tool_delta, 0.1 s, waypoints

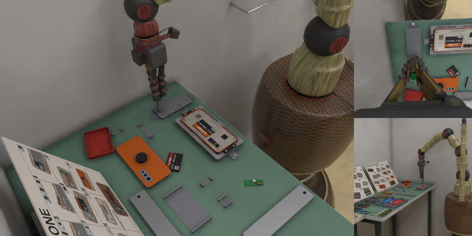R -85 627 713, 4 100 2, 61 -1 -79, 10. Base. Camera 1567, -3 72 69, 100 4 0

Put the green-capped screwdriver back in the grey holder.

R501500504500499500490 B500499500
